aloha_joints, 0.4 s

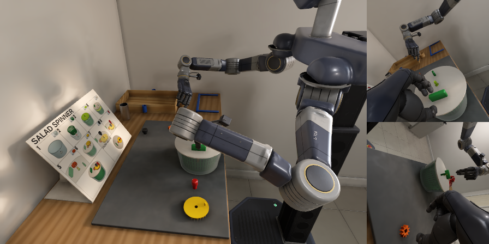R joints 44 73 -74 69 112 -82 -109, 549 -155 135, 37 27 -89, -53 85 3, 31, tips 15 15 125, 15 78 126, 6 43 74, -10 40 66, -22 38 59. L joints 65 74 -72 84 121 -89 -57, 438 227 193, -13 -25 -96, -17 96 -23, 26, tips 15 -26 124, 24 -67 125, 6 -68 125, -10 -41 61, -22 -39 55. Torso joints 603. Base. Camera 408 833 637, 11 -85 -51, -99 -12 -2
[1.137, 1.294, -1.250, 1.474, 2.108, -1.560, -0.993, 0.28, 0.015, -0.026, 0.124, 0.024, -0.067, 0.125, 0.006, -0.068, 0.125, -0.010, -0.041, 0.061, -0.022, -0.039, 0.055, 0.771, 1.281, -1.290, 1.210, 1.956, -1.431, -1.907, 0.32, 0.015, 0.015, 0.125, 0.015, 0.078, 0.126, 0.006, 0.043, 0.074, -0.010, 0.040, 0.066, -0.022, 0.038, 0.059, 0.603, 0.000, 0.000, 0.000]

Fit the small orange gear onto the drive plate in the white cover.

[1.289, 1.365, -1.180, 1.382, 2.138, -1.635, -0.980, 0.28, 0.015, -0.026, 0.124, 0.024, -0.067, 0.125, 0.006, -0.068, 0.125, -0.010, -0.042, 0.065, -0.021, -0.039, 0.060, 0.476, 1.289, -1.302, 0.746, 1.972, -1.575, -2.321, 0.32, 0.015, 0.015, 0.125, 0.015, 0.079, 0.126, 0.006, 0.044, 0.073, -0.010, 0.040, 0.066, -0.021, 0.038, 0.059, 0.602, 0.000, 0.000, 0.000]
